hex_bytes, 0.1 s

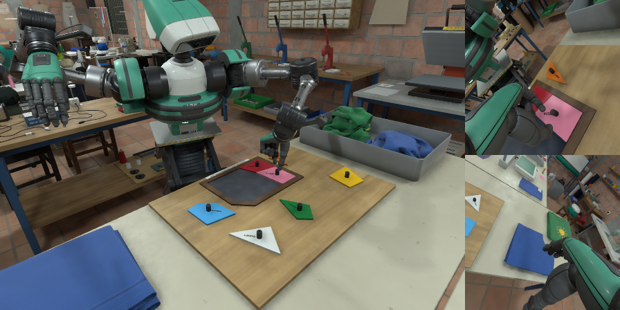R -406 197 650, 0 100 0, 38 0 -92, 96, tips 15 -12 123, 21 106 124, 4 106 125, -13 107 122, -28 104 102. L 132 440 819, -2 100 1, 24 2 -97, 14, tips 15 -26 124, 15 -68 125, 6 -43 74, -10 -40 65, -21 -40 60. Camera 511, -1 44 90, 100 3 0

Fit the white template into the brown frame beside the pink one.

80080080080080080000080080080080080080080080080080080080080080080077E88D7F37F47F063AD9B80080080080080080080080080080180280F800800800
